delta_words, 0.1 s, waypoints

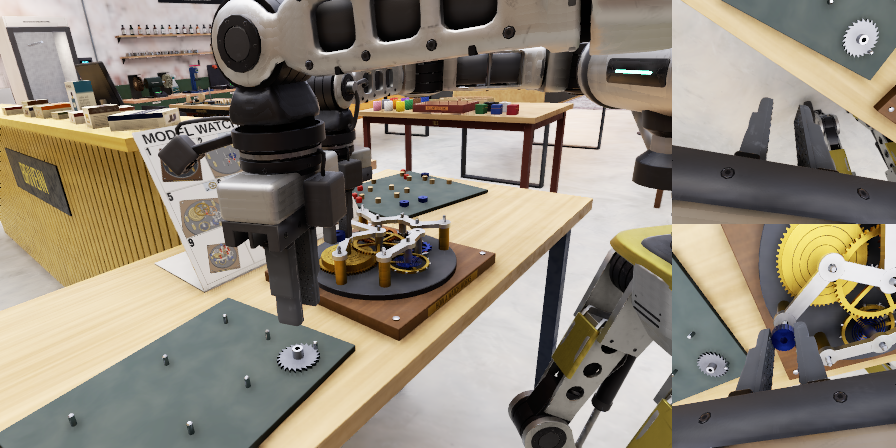R -15 247 614, 0 100 0, 76 0 65, 20. L -47 196 334, 0 100 0, 39 0 92, 22. Base. Camera 363, -3 36 93, 100 7 0

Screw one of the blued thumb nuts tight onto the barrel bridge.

R right 1 down 10 away 1 tipaway 0 close 20 L away 1 tipaway 0 B500500500
